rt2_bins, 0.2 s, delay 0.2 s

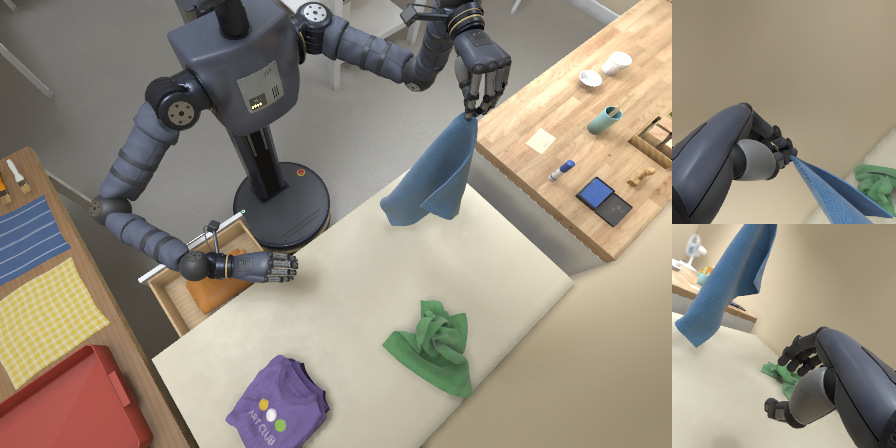R 524 -235 1002, 32 57 -75, 54 54 64, 44, tips 15 17 124, 21 76 125, 4 77 126, -12 77 121, -27 79 109. L 615 186 1365, 54 -25 -80, -73 34 -59, 0, tips 13 -50 122, 22 -51 126, 3 -46 123, -13 -47 122, -28 -49 110. Base. Camera 780 -290 1839, -29 26 -92, 63 77 2

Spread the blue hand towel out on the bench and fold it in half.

0 128 128 128 128 128 128 138 128 128 128 128 128 128 128 128 128 128 128 128 128 128 128 128 128 128 128 128 128 255 128 128 128 128 128 128 128 128 128 128 128 128 128 128 128 128 128 128
